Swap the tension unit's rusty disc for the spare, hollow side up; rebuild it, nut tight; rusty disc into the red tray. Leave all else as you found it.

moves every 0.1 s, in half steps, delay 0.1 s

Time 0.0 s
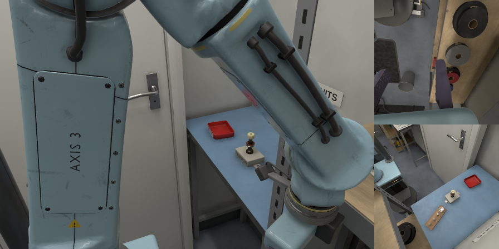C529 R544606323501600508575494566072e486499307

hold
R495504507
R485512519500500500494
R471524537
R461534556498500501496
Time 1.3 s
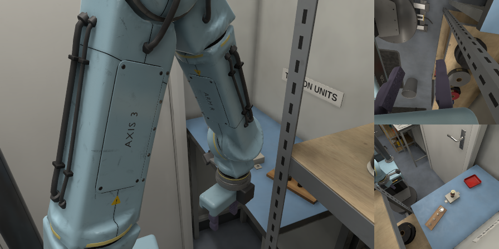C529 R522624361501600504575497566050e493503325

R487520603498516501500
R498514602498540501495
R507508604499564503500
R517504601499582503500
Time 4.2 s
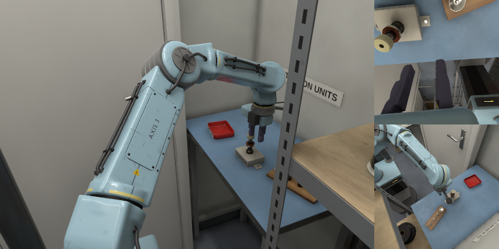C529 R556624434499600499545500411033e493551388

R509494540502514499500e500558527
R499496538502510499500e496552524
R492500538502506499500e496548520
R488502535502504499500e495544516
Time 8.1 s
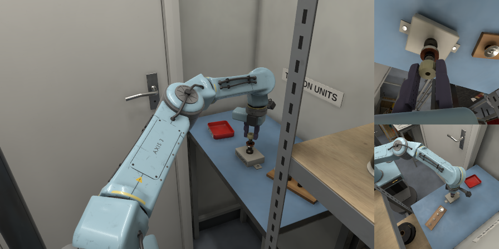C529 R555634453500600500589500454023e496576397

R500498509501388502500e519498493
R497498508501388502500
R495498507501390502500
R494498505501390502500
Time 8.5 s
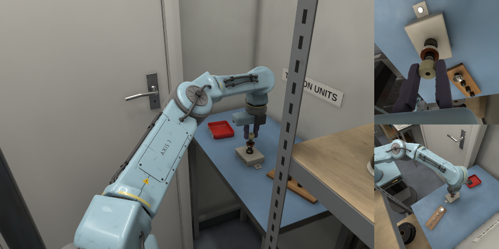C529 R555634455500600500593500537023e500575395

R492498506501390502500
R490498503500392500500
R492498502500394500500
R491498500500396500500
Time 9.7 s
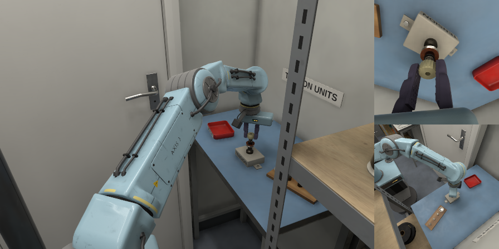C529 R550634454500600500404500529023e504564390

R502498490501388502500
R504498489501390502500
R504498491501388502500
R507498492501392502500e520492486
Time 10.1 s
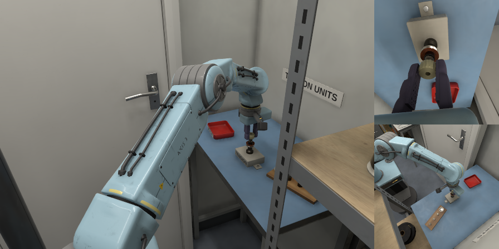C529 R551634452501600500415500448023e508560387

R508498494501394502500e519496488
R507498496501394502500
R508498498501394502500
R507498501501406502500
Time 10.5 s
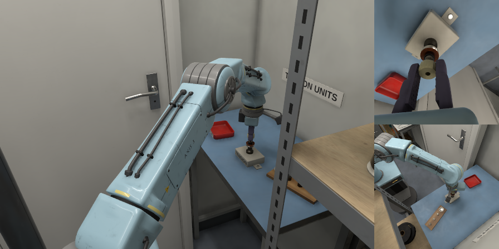C529 R553634451501600500480500402023e512559384

R507498501501420502500
R503498501501448502500
hold
R497498499501496502500
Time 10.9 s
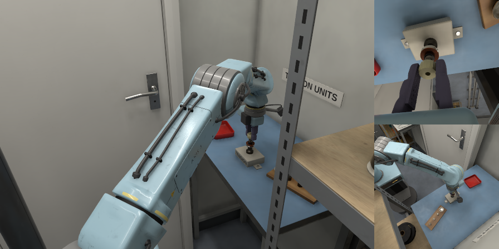C529 R554634451501600500538500407023e516560382

hold
R497498499501500502510
R499498498501502502507
R501498497
R499498494501518502500
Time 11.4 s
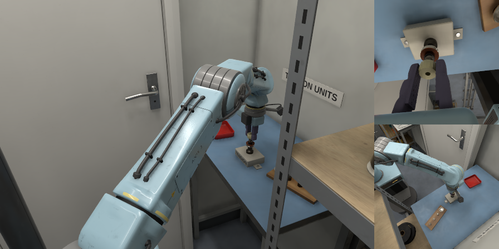C529 R554634451501600500539500408023e516560382

R496498493501546502500
R493498495500572500500
R488500499498594501500
R486500503498602501500
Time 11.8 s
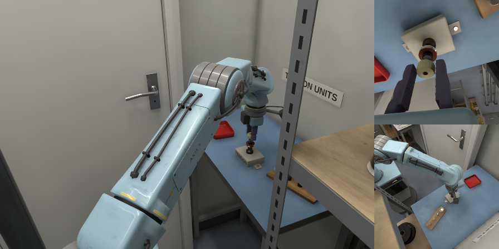C529 R554634450500600500509500400030e515558382

R488500504500606500500e470498515
R487500506500606500500
R489500510499610498500
R492500511497610499500
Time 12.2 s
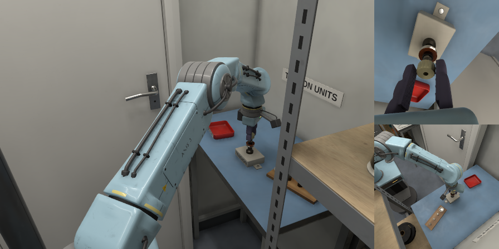C529 R551634451500600500436500423030e509558385

R495500512498610501500
R497502513500610500500
R501502515499612498500
R503500514498608501500
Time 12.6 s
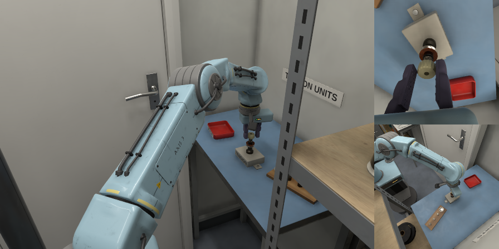C529 R550634453500600500400500497030e505561389

R505500513500608500500
R508500512500610500500
R509502509498608501500e496534513
R512502505498606501500
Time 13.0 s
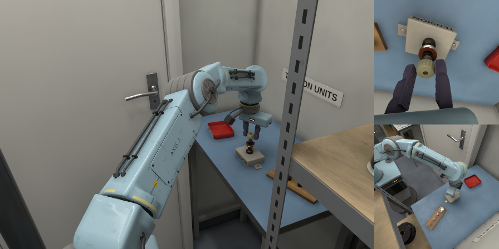C529 R550634456500600500431500572030e503567392

R512500505500606500500
R514500502500606500500
R514500497498604501500
R513502495498604501500
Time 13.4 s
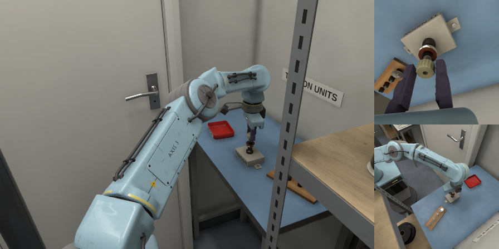C529 R553634458500600500504500600030e503573394

R513500494500606500500
R512500492499610498500
R510500488498612501500
R507502487500612500500e482506509
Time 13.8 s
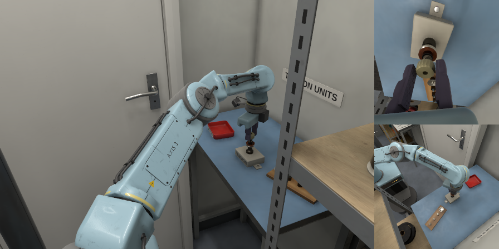C529 R556634456500600500574500567030e503575394

R504500487500610500500
R498498487500610500500
R499500485500610500500
R495502487498610501500
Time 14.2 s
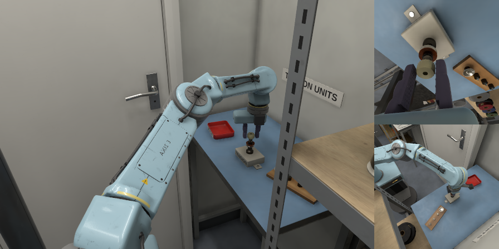C529 R557634453500600500599500488030e499576396

R492500488498612501500
R490500489499606498500
R488500495499592498500
R491500500500570500500e482516509
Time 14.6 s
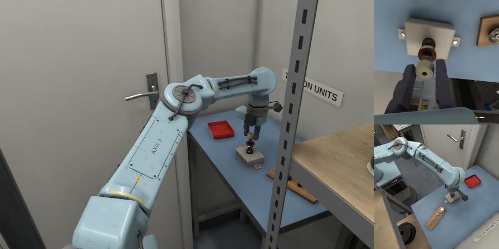C529 R555634451500600500559500419030e493577398

R496500502500536500500
R498502501500510500470
R498500501
hold
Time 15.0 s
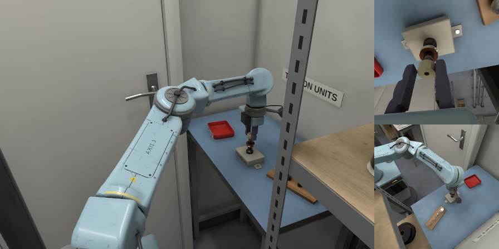C529 R554634451500600500530500405030e491579399

hold
hold
hold
hold
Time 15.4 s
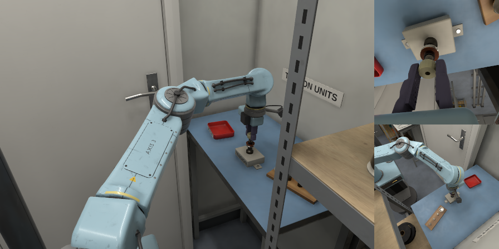C529 R554634451500600500530500405022e491579399

hold
R504498500500472500500
R507498501500440500500
R509498504500414500500
R508498507500400500500
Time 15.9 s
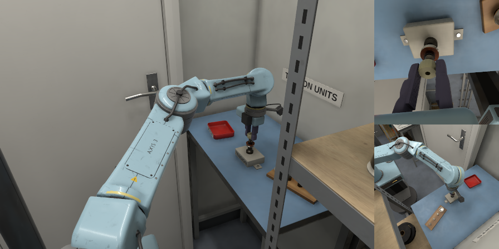C529 R554634451500600500550500413022e492578399

R506498508502392499500
R505498511502388499500
R503498510500390500500
R501498511501390502500e518502491
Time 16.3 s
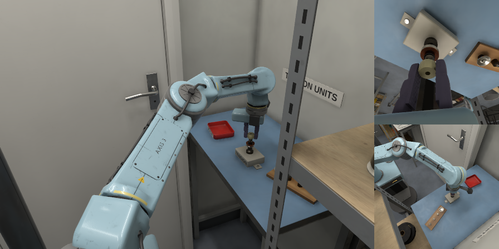C529 R556634453500600500597500476022e497575396

R498498510501388502500
R496498511501388502500
R493498508501390502500
R492498506501390502500
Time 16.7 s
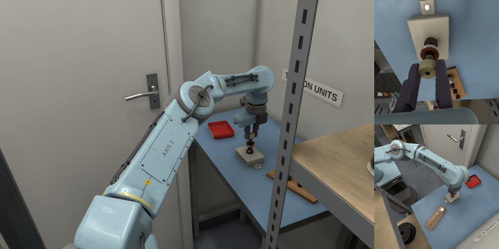C529 R555634455500600500583500556022e501575395

R491498505501390502500
R490498503501394502500
R489498501501394502500
R490498498501392502500
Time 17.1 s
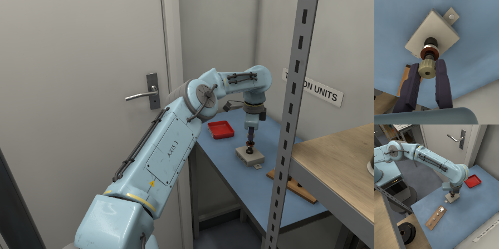C529 R553634457500600500516500599022e503572394

R489498496501394502500
R491498496501396502500
R492498493501394502500e498478492
R493498490501392502500
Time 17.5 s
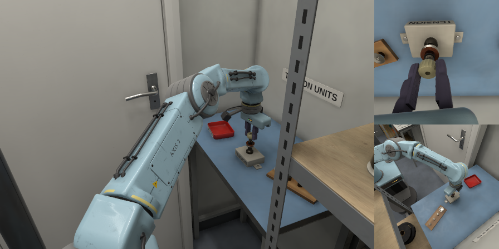C529 R551634456500600499440501580022e503568392

R495498489501388502500
R498498487501388502500
R501498488501390502500
R503498487501390502500
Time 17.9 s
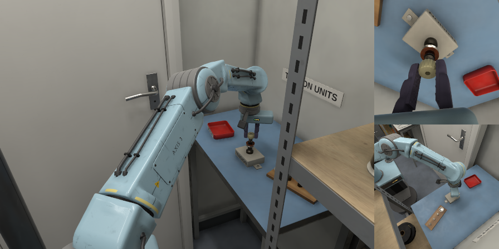C529 R550634454501600500400501508022e504563390

R505498488501388502500
R506498490501392502500
R509498491501390502500
R510498493501394502500e521496487
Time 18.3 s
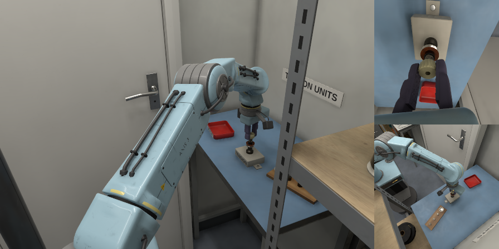C529 R551634452501600500427501432022e509559386

R512498496501396502500
R513498498501396502500
R511498499501404502500
R510496502501420502500
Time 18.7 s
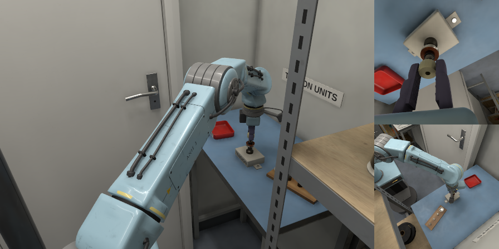C529 R553634451501600500499500400022e514559383

R507496501501446502500
R504496500501476502500
hold
hold
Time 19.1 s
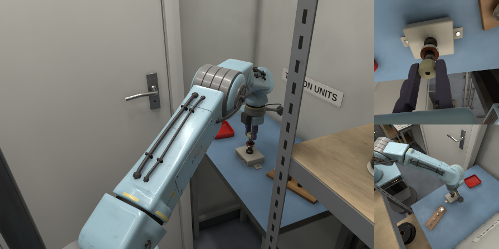C529 R554634451500600500540500408022e517560382

R502498499500502500510
R503498496500506500508
R497498495501528502500
R493500495501556502500
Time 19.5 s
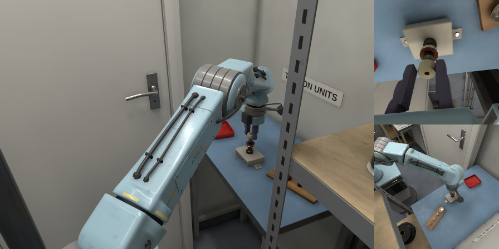C529 R554634451501600500539499408031e517560382

R490500498500582500500
R488502499498598501500
R486500503498602501500
R487500505499606498500e468496516
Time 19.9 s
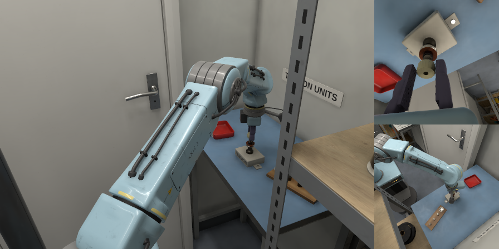C529 R553634450500600500483500401031e514558383

R488500508499606498500e467502519
R490500512500608500500e471510519
R493500513500612500500
R496500513498612501500
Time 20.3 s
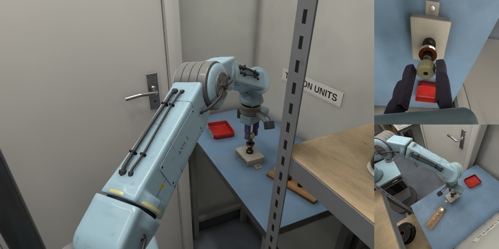C529 R550634452500600500417500444031e507559387

R497500513498610501500
R500502513497610499500
R505500513499610498500
R506502513500610500500
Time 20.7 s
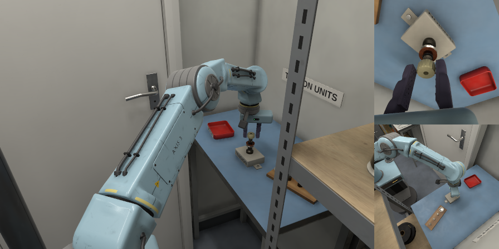C529 R549633455500600500403500525031e503563390

R509500509500608500500
R511500508498606501500
R513500507498606501500
R513502504500606500500
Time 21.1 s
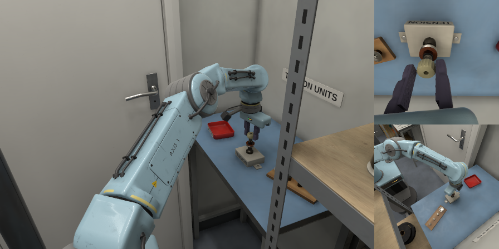C529 R551633457500600500452500588031e503569393

R513502500500604500500
R513500498500606500500
R513500495500606500500e496514506
R512500492500610500500e493512508
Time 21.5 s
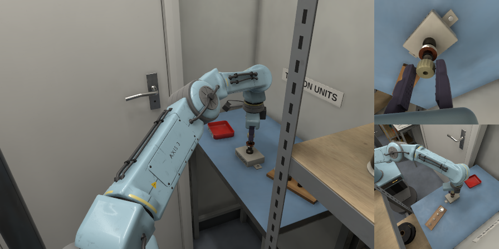C529 R554634457500600500530500595031e504574394

R511500490498610501500e491510505
R510502488498610501500e490504503
R505502488500608500500e485500505
R502500486500612500500
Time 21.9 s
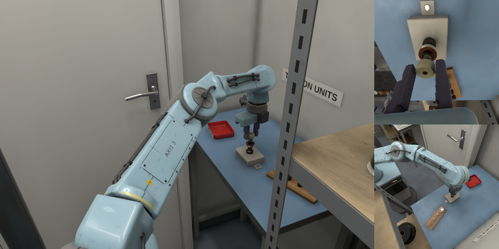C529 R556634455500600500591500542031e502576395

R499498485500612500500
R497498486500612500500
R495500487499610498500
R492502488497610499500
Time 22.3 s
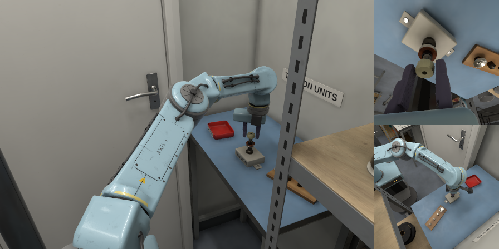C529 R556634452500600500592500460031e497575397

R489500492498600501500
R489500496500584500500
R492500502500556500500e486514507
R496500502500524500500e493512504
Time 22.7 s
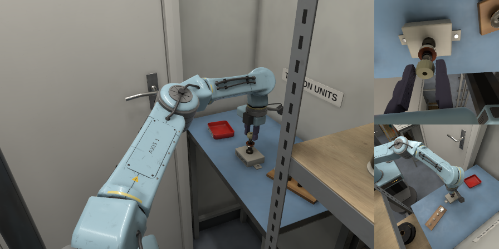C529 R554634450500600500541500409030e492577398

R501502502500506500469
R498500501500500500500
R500500500
hold
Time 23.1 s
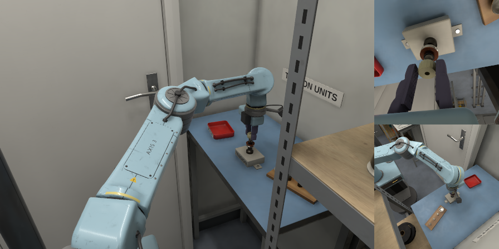C529 R554634451500600500530500405024e491579399

hold
hold
hold
hold
R504500500500472500500
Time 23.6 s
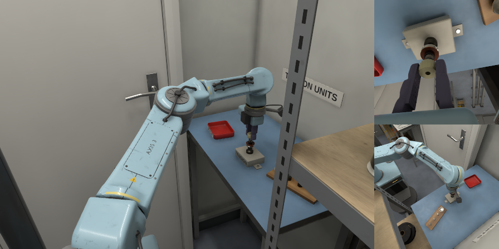C529 R554634451500600500530500405022e491579399

R505500502500440500500
R506500504500416500500
R507500505500398500500
R506500508502390499500
